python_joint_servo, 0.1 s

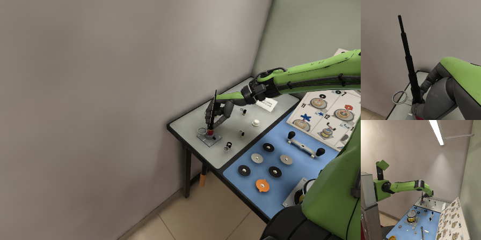R joints -36 112 93 42 128, 462 -358 77, -20 60 -77, 95 31 0, 5, tips 16 33 124, 17 62 125, 7 45 62, -10 43 56. Torso joints 558. Base. Head -27 44. Camera 123 -65 519, 64 -32 -70, -46 -89 -2
arm.servo_j([-0.626, 1.962, 1.621, 0.736, 2.238])
arm.gripper.move(0.005)
arm.move_thumb(0.016, 0.033, 0.124)
arm.move_index(0.017, 0.062, 0.125)
arm.move_middle(0.007, 0.045, 0.062)
arm.move_ring(-0.010, 0.043, 0.056)
torso.move(0.558)
base.move(0.000, 0.000, 0.000)
head.move(-0.479, 0.766)

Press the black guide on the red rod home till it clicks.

arm.servo_j([-0.628, 1.962, 1.618, 0.740, 2.236])
arm.gripper.move(0.008)
arm.move_thumb(0.015, 0.030, 0.124)
arm.move_index(0.016, 0.063, 0.125)
arm.move_middle(0.007, 0.045, 0.063)
base.move(0.000, 0.000, 0.001)
